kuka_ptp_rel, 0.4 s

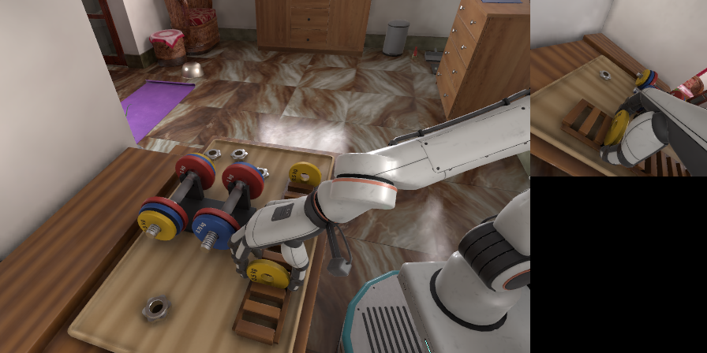R joints -9 -15 120 -37 50 28, 544 39 49, 0 1 -100, 95 -32 0, 85, tips 31 25 179, 33 126 179, 6 139 178, -18 116 173, -38 124 156. Torso joints 221. Base. Camera 543 379 596, 2 -76 -65, -100 1 -4

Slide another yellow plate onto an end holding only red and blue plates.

PTP_REL {A1 0.18, A2 -1.34, A3 -6.99, A4 0.26, A5 9.15, A6 -7.17}
GRIP(70.4)
